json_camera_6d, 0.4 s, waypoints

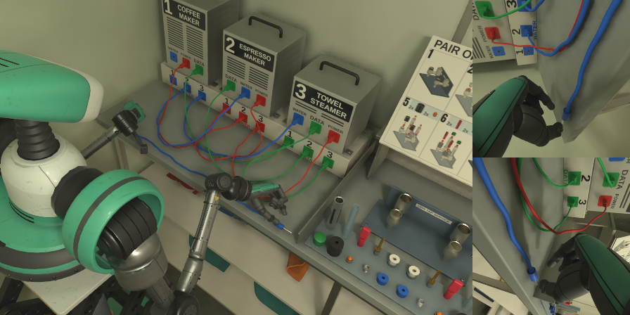R 123 165 1179, 59 79 16, 60 -56 58, 13, tips 15 27 124, 15 66 125, 7 44 75, -10 40 66, -22 39 59. L -386 -124 1443, -65 11 75, -59 55 -59, 13, tips 15 -27 124, 15 -66 125, 7 -44 74, -10 -40 66, -22 -39 60. Base. Camera 983, 4 -71 -71
{"right": {"position": [0.123, 0.165, 1.179], "rotation": [-0.544, 0.246, 0.802, 0.598, -0.556, 0.577], "gripper": 0.013, "thumb": [0.015, 0.027, 0.124], "index": [0.015, 0.066, 0.125], "middle": [0.007, 0.044, 0.075], "ring": [-0.010, 0.040, 0.066], "little": [-0.022, 0.039, 0.059]}, "left": {"position": [-0.386, -0.124, 1.443], "rotation": [0.483, 0.827, 0.289, -0.591, 0.551, -0.589], "gripper": 0.013, "thumb": [0.015, -0.027, 0.124], "index": [0.015, -0.066, 0.125], "middle": [0.007, -0.044, 0.074], "ring": [-0.010, -0.040, 0.066], "little": [-0.022, -0.039, 0.060]}, "base": [0.000, 0.000, 0.000]}

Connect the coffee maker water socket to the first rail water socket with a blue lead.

{"right": {"position": [0.118, 0.188, 1.193], "rotation": [-0.543, 0.236, 0.806, 0.618, -0.538, 0.573], "gripper": 0.013, "thumb": [0.015, 0.027, 0.124], "index": [0.015, 0.066, 0.125], "middle": [0.007, 0.044, 0.075], "ring": [-0.010, 0.040, 0.066], "little": [-0.021, 0.039, 0.059]}, "left": {"position": [-0.391, -0.110, 1.462], "rotation": [0.476, 0.828, 0.297, -0.598, 0.552, -0.581], "gripper": 0.014, "thumb": [0.015, -0.027, 0.124], "index": [0.015, -0.066, 0.125], "middle": [0.006, -0.044, 0.074], "ring": [-0.010, -0.040, 0.065], "little": [-0.021, -0.039, 0.060]}, "base": [0.000, 0.000, 0.000]}
